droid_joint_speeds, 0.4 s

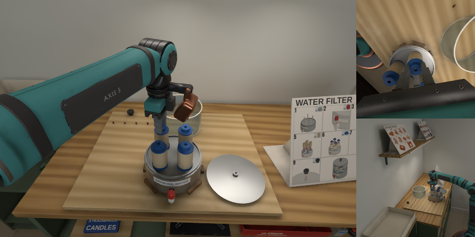R joints 40 0 91 0 88 80, 525 -381 188, 0 1 -100, 87 -49 0, 27. Camera 65 -326 573, 77 -19 -61, -23 -97 1

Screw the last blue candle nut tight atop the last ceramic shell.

[0.00, 0.00, 0.01, 0.01, -0.01, 0.31, 0.84]
